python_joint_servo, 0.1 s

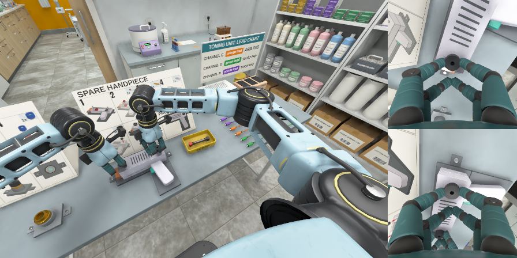R joints 83 28 -84 90 -93 88 47, 488 -65 80, -3 9 -100, -97 -26 0, 18, tips 18 -18 130, 19 17 131, -19 6 127, -19 -6 127. L joints 83 30 -85 95 -95 87 -95, 486 71 76, 2 -8 -100, -94 -35 1, 18, tips 19 17 131, 19 -17 131, -19 -7 127, -19 4 127. Torso joints 693. Base. Camera 124 -39 534, 61 -34 -72, -49 -87 0
right.servo_j([1.444, 0.490, -1.471, 1.579, -1.618, 1.543, 0.823])
right.gripper.move(0.018)
right.move_thumb(0.018, -0.018, 0.130)
right.move_index(0.019, 0.017, 0.131)
right.move_middle(-0.019, 0.006, 0.127)
right.move_ring(-0.019, -0.006, 0.127)
left.servo_j([1.445, 0.530, -1.489, 1.653, -1.665, 1.511, -1.666])
left.gripper.move(0.018)
left.move_thumb(0.019, 0.017, 0.131)
left.move_index(0.019, -0.017, 0.131)
left.move_middle(-0.019, -0.007, 0.127)
left.move_ring(-0.019, 0.004, 0.127)
torso.move(0.693)
base.move(0.000, 0.000, 0.000)

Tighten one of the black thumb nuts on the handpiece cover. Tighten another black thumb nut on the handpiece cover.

right.servo_j([1.439, 0.494, -1.464, 1.587, -1.675, 1.522, 1.472])
right.gripper.move(0.003)
right.move_thumb(0.018, -0.006, 0.126)
right.move_index(0.019, -0.003, 0.123)
right.move_middle(-0.019, -0.002, 0.123)
right.move_ring(-0.019, 0.001, 0.123)
left.servo_j([1.451, 0.489, -1.488, 1.536, -1.613, 1.528, -2.379])
left.gripper.move(0.004)
left.move_thumb(0.019, 0.004, 0.126)
left.move_index(0.019, 0.003, 0.122)
left.move_middle(-0.019, 0.001, 0.123)
left.move_ring(-0.019, -0.003, 0.123)
